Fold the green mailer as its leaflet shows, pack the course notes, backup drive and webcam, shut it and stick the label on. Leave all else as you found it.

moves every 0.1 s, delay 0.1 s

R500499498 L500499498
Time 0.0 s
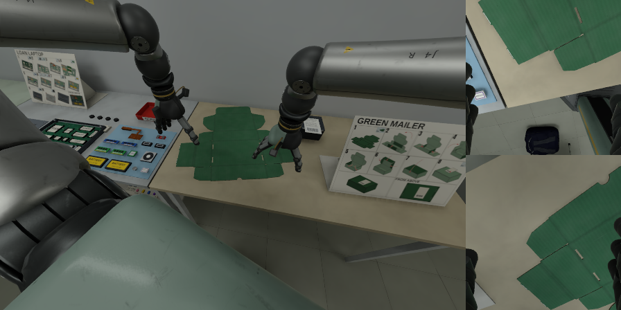C551 R538606330500600499413500550126t500425645i523574647m500574647r477574647e586512275 L453594352500600500586500450126t500576645i523426647m500426647r477426647e394506310 E530551

E491500
R501499499 E467500
E433499
L501499499 E401499
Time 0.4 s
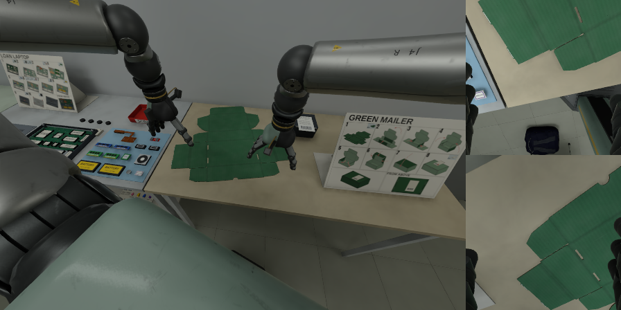C551 R521606335500600499406500535126t500425645i523574647m500574647r477574647e577512289 L434594342500600499594499465126t500576645i523426647m500426647r477426647e382506291 E520551

E377498
E370498
E378498
E401499
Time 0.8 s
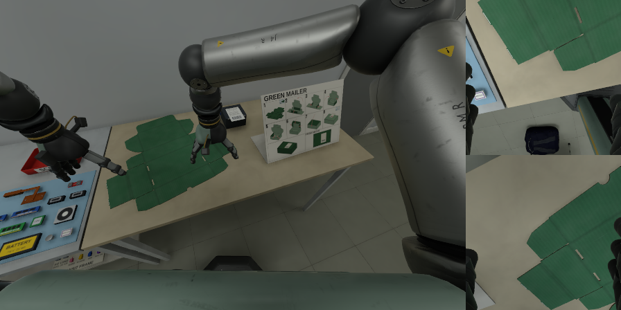C550 R471606333500600499401500488126t500425645i523574647m500574647r477574647e541512317 L389594299501600500599499512126t500576645i523426647m500426647r477426647e367506230 E493550

E436499
hold
hold
hold
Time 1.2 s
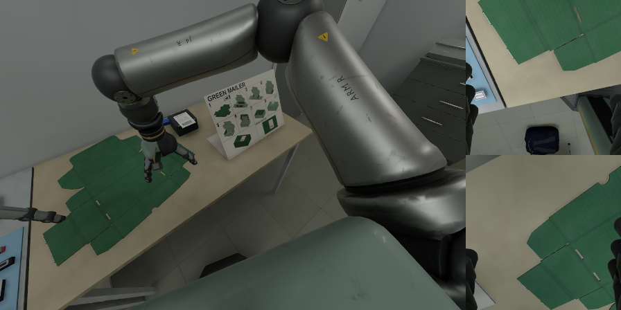C550 R449606323501600499406500466126t500425645i523574647m500574647r477574647e521512324 L377594273501600500594499533126t500576645i523426647m500426647r477426647e371506201 E480550

hold
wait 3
R501497499 L501496499
R501491499e498493500 L501491499e500492502
R501484499e498485500 L502484499e499484502
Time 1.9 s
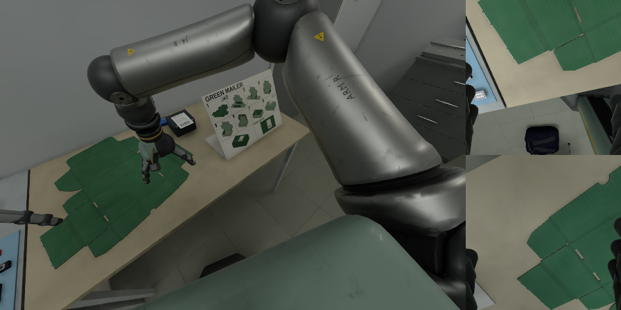C550 R448605323501600499406500466126t500425645i523574647m500574647r477574647e521511324 L377593272501600500594499534126t500576645i523426647m500426647r477426647e371505200 E480550

R502479499e499480500 L502479499e499479502
R502475499e499478499 L502475499e501477502
R501473500e499478499 L501473499e502476501
R501475500e499478499 L501474500e501477501
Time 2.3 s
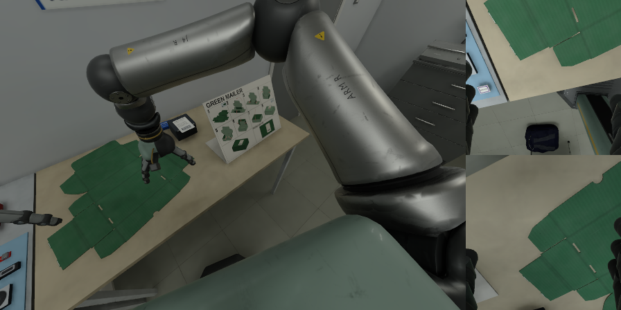C550 R448604323500600499406500466126t500425645i523574647m500574647r477574647e521510323 L377593272501600500594499534126t500576645i523426647m500426647r477426647e371504200 E480550

R502478499e499479499 L501477500e500479502
R502481499e498481500 L501480499e499480502
R501479499e498481500 L501479499e500479502
R501480499e498481500 L502480499e500479502
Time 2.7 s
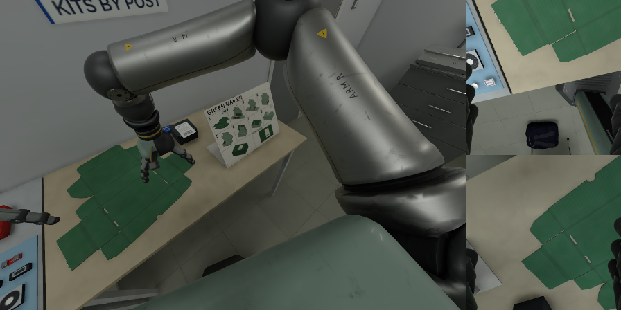C550 R449604323501600499406500466126t500425645i523574647m500574647r477574647e521510323 L377592272501600500594499534126t500576645i523426647m500426647r477426647e371504200 E480550

R502478499e499480500 L502479499e500479502
R502479499e499481500 L502479499e499480502
R501479500e498480500 L501479499e499479502
R501479499e498480500 L501478499e500478502
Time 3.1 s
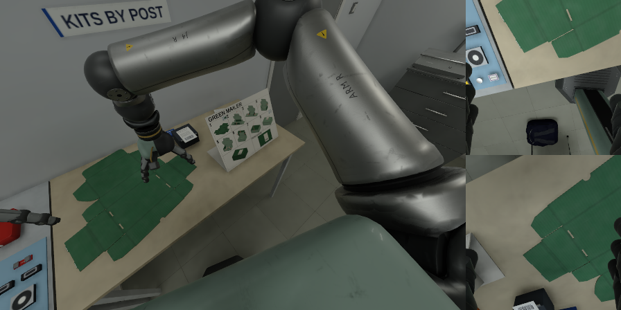C550 R448604323500600499406500466126t500425645i523574647m500574647r477574647e521510323 L377592272501600500594499534126t500576645i523426647m500426647r477426647e371504200 E480550

R501478499e498479500 L501478500e500478502
R502482499e498481500 L502481500e499480503
R502487500e498486501 L502487499e498485503
Re498494501
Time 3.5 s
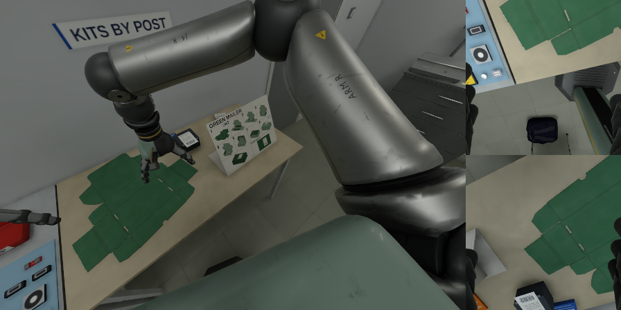C550 R448606323501600499406500466126t500425645i523574647m500574647r477574647e521512324 L377594273501600500594500534126t500576645i523426647m500426647r477426647e371506200 E480550

hold
hold
hold
L502497499
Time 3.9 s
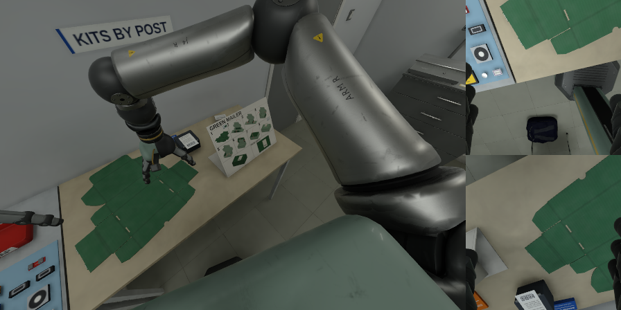C550 R449606323501600499406500466126t500425645i523574647m500574647r477574647e521512324 L377594272501600500594499534126t500576645i523426647m500426647r477426647e371506200 E480550

hold
B499503508
B496510524
B492517542
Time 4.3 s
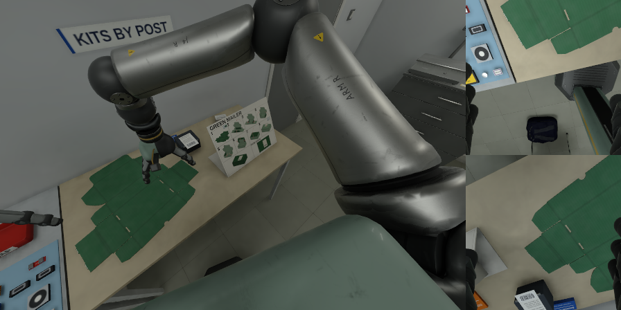C550 R448606323500600499406500466126t500425645i523574647m500574647r477574647e518512322 L377594272500600500594500534126t500576645i523426647m500426647r477426647e369506197 E480550

B489523554
R497498494 B487526562
B487527564
B488525562
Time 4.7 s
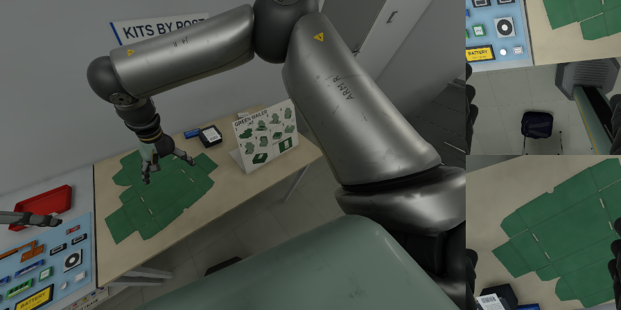C550 R449606323501600499406500466126t500425645i523574647m500574647r477574647e522512324 L377594272501600500594499534126t500576645i523426647m500426647r477426647e371507200 E480550

B490520551
B493514537
B496508520
hold
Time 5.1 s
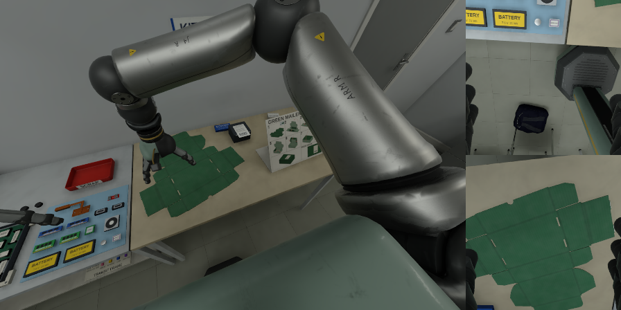C550 R449606324501600499406501466126t500425645i523574647m500574647r477574647e523512325 L378594273501600500594499534126t500576645i523426647m500426647r477426647e372506202 E480550

hold
hold
hold
hold
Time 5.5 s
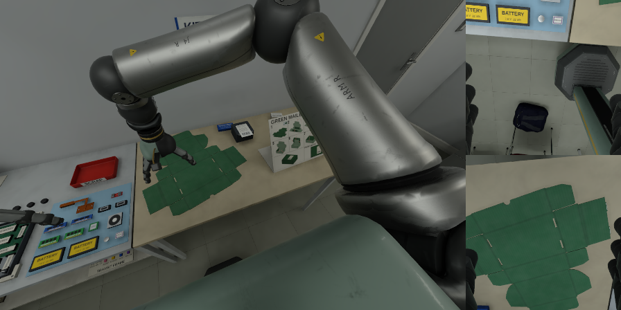C550 R449606323500600499406500466126t500425645i523574647m500574647r477574647e520512323 L377594272500600500594500534126t500576645i523426647m500426647r477426647e370506200 E480550

hold
R502499499 Lt500505497i500495497m500495497r500495497
Lt500515491i500485492m500485492r500485492
Lt500522484i500478487m500478487r500478487
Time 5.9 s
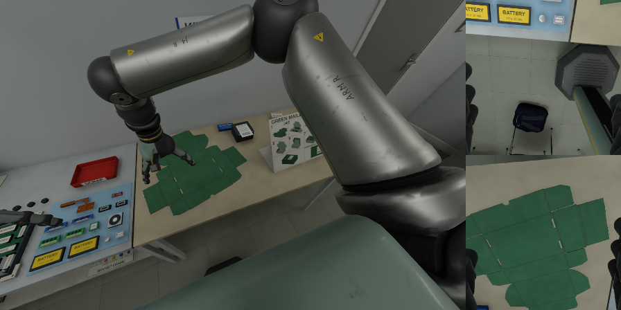C550 R449606323501600499406500466126t500425645i523574647m500574647r477574647e521512324 L377594273501600500594499534126t500578644i523424645m500424645r477424645e371506201 E480550

Lt500523482i500478485m500478485r500478485
Li500484488m500484488r500484488
R501499499 Li500491493m500491493r500491493
hold
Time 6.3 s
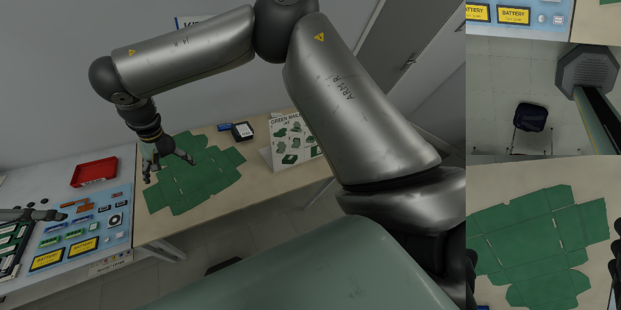C550 R449606323501600499406500466126t500425645i523574647m500574647r477574647e521512324 L377594272501600500594499534126t500601627i523399630m500399630r477399630e371506200 E480550

hold
hold
Rt500494497i500506497m500506497r500506497
Rt500485491i500516492m500516492r500516492
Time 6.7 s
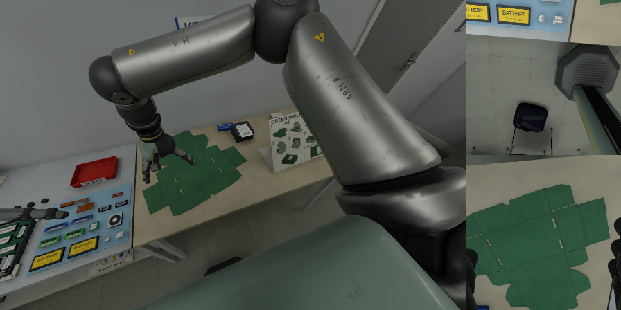C550 R449606323501600499406500466126t500422644i523576646m500576646r477576646e521512324 L377594272501600500594500534126t500602625i523398628m500398628r477398628e371506200 E480550

Rt500477484i500522487m500522487r500522487
Rt500477482i500521486m500521486r500521486
Ri500516488m500516488r500516488
hold
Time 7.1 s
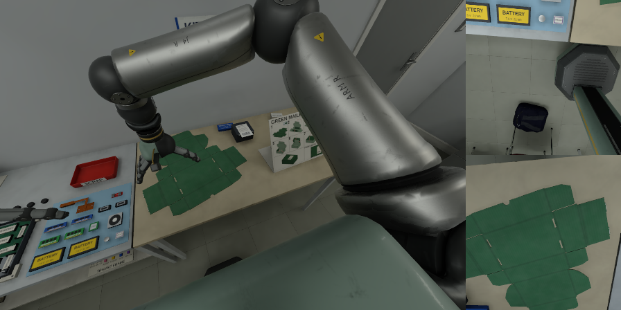C550 R449606323501600499406500466126t500400628i523600631m500600631r477600631e521512324 L377594272501600500594499534126t500602625i523398628m500398628r477398628e371506200 E480550

hold
hold
R509510519503498504500t500503502i500498501m500498501r500498501 Lt500498502i500503502m500503502r500503502
R516521538506495508500t500507506i500493504m500493504r500493504 L502500499t500494505i500507504m500507504r500507504e504493503
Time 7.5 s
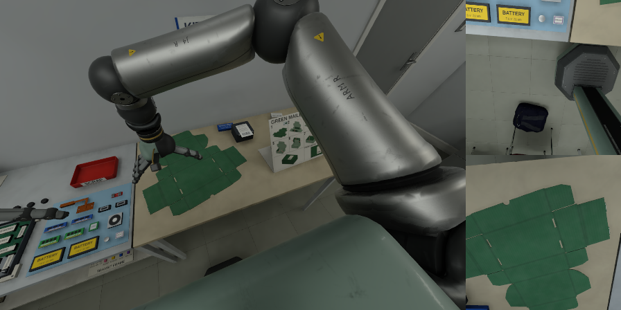C550 R451609330497600502407498464126t500399626i523601630m500601630r477601630e524513326 L377594273501600500594499534126t500602626i523399630m500399630r477399630e371506201 E480550

R520527547506494510500t500510509i500490506m500490506r500490506 Lt500491508i500510506m500510506r500510506e506490503
R520526547507494511500t500511510i500489507m500489507r500489507 Lt500489510i500511507m500511507r500511507
R519525546507494511500t500512509i500489507m500489507r500489507 Lt500489509i500511507m500511507r500511507e504493503
R518524544507494510500t500512509i500489508m500489508r500489508 Lt500488509i500511508m500511508r500511508e506490503
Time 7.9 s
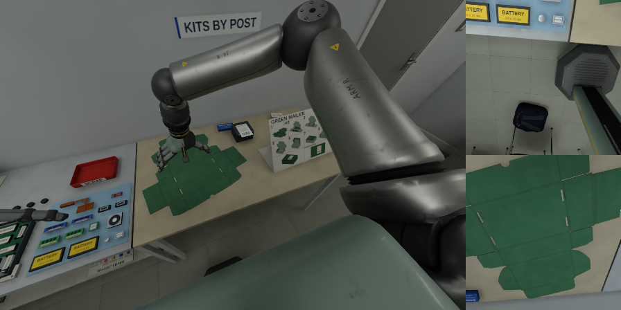C550 R457619347483598510411489456126t500409635i523590636m500590636r477590636e539520333 L377594272501600500594500534126t500593634i523410637m500410637r477410637e373503200 E480550

R517525544507494510500t500513508i500489507m500489507r500489507 L500500498t500488508i500511507m500511507r500511507
R518526546507494510500t500513508i500489507m500489507r500489507 Lt500487508i500511507m500511507r500511507e505493504
R519525547508495510500t500507504i500494503m500494503r500494503 Lt500487506i500512505m500512505r500512505
R519525546508495510500t500504503i500495503m500495503r500495503e529522506 L502499500t500489505i500512504m500512504r500512504
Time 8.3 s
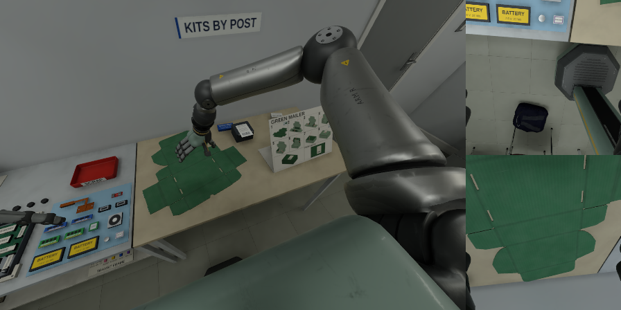C550 R464630367468593517417481447126t500422643i523578644m500578644r477578644e553530338 L377594272501600500594500534126t500579643i523423645m500423645r477423645e375500201 E480550

R519526546507494510500t500503501i500495502m500495502r500495502e525525505 Lt500491502i500510502m500510502r500510502
R518525545507494510500t500503501i500496502m500496502r500496502e522528504 L501500499t500495501i500509501m500509501r500509501
R518525545507494511500i500499500m500499500r500499500e523535503 Lt500496500i500509500m500509500r500509500
R518525545507494511500t500508504i500497502m500497502r500497502e518540502 L501500499t500496500i500510500m500510500r500510500
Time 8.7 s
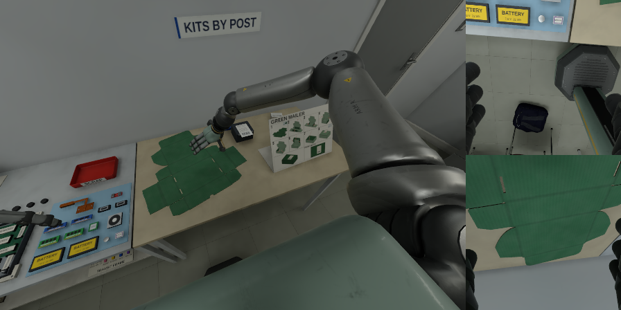C550 R471642388453585523426476438126t500425645i523574646m500574646r477574646e564542340 L377595272501600500594499534117t500571645i523436647m500436647r477436647e375500201 E480550

R519526546507494510500t500500501i500499501m500499501r500499501 Lt500493500i500511500m500511500r500511500
R517523543507495509500t500501500i500497501m500497501r500497501 Lt500490500i500511500m500511500r500511500
R511514526505497506500t500498499i500499500m500499500r500499500 Lt500490500i500511500m500511500r500511500
R503504508t500499499 Lt500490500i500511500m500511500r500511500
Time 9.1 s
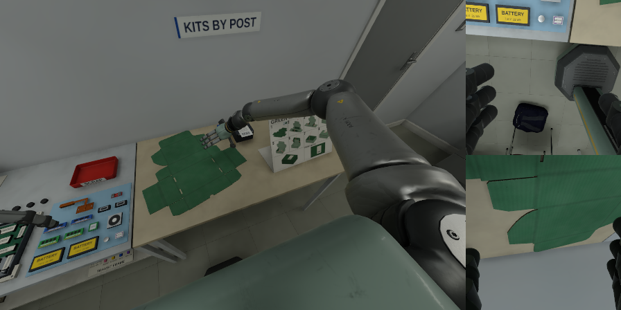C550 R477652405441577526434473430126t500427646i523572647m500572647r477572647e567555339 L377595272501600500594500534095t500562645i523449647m500449647r477449647e374500200 E480550

Rt500499499i500501500m500501500r500501500 Lt500491500i500511500m500511500r500511500
Lt500491500i500510500m500510500r500510500
Ri500501500m500501500r500501500 Lt500490500i500505500m500505500r500505500
R501499499 Lt500489500i500503500m500503500r500503500
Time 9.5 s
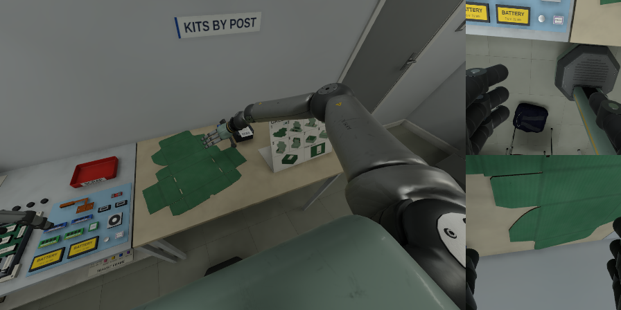C550 R477651405441576527434473430126t500426645i523573647m500573647r477573647e567555340 L377595272501600500594500534073t500551646i523460647m500460647r477460647e374500201 E480550

L502499499t500489500
R502498498 L503498499t500499500i500502500m500502500r500502500
Lt500493499i500506499m500506499r500506499
Lt500499500i500501500m500501500r500501500
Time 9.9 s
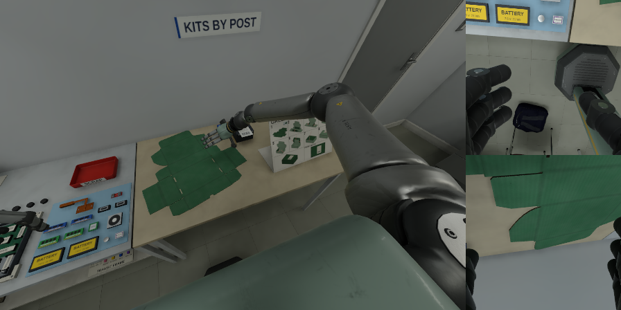C550 R477651405441576527434473430126t500426645i523573647m500573647r477573647e568555339 L377595272500600500594500534064t500545646i523463647m500463647r477463647e374500200 E480550

Lt500496499
Lt500497499
Lt500497500
L499500499501498500500t500498500
L497501500502494499500
L495503501503490499500e497505497
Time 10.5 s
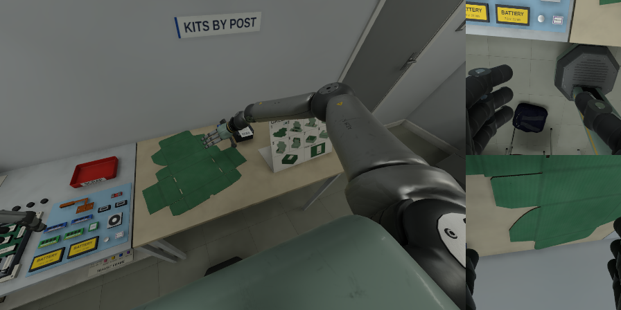C550 R477651405441576527434473430126t500426645i523573647m500573647r477573647e567555339 L376595272501600501593498537060t500540645i523463647m500463647r477463647e374501199 E480550

L492505502505486498500e496507494
L489507503506482498500e494512490
L488509504507479497500e492517488
L487511505508475495500e491521487
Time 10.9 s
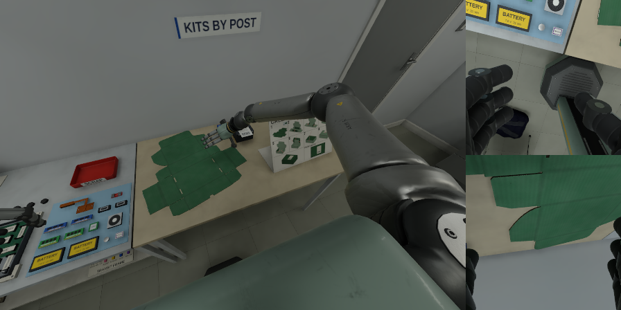C550 R477651405441576527434473430126t500426645i523573647m500573647r477573647e567555339 L372598274503599510580491560060t500540645i523463647m500463647r477463647e371506195 E480550

L485513507509472494500e491522486
L485517508509470493500e490527487
L486520511509467491500e489532488
L488523513509465489500e489536490
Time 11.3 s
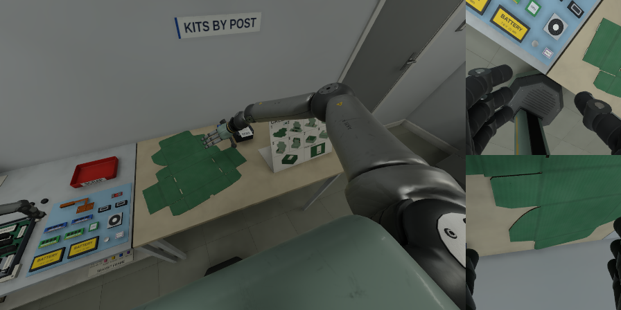C550 R477651405441576527434473430126t500426645i523573647m500573647r477573647e567555340 L365606279507596525544474586060t500540645i523463647m500463647r477463647e367518188 E480550

L490526516509463487500e489539493
L493529519508463485500e489541497
L497531522507463484500e489544502
L502533525506463483500e490545507
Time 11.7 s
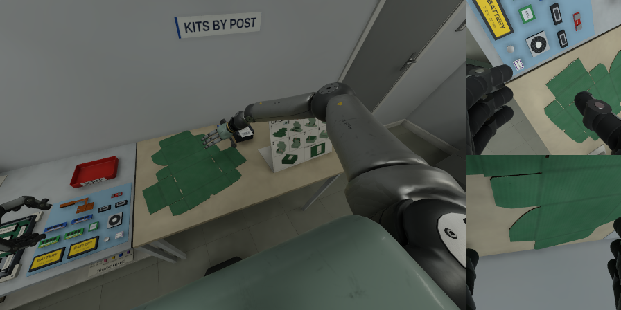C550 R477651405441576527434473430126t500426645i523573647m500573647r477573647e568555340 L361617287509591539493461592060t500540645i523463647m500463647r477463647e363535186 E480550

L506533530505463481500e490546512
L511533532505465480500
L516532536504466480500e493543521
L519532537502467481500e495542527
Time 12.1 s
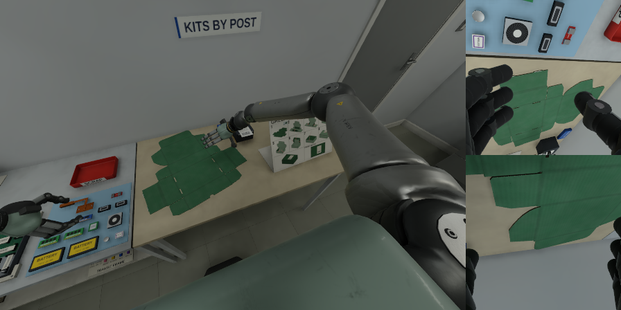C550 R477651405441576527434473430126t500426645i523573647m500573647r477573647e568555339 L364632300511585551437466570060t500540645i523463647m500463647r477463647e360554193 E480550

L523528540502469481500e496534532
L527526540501470481500e498531536
L528522540501472483500e500526538
L529521537500475484500e501520539
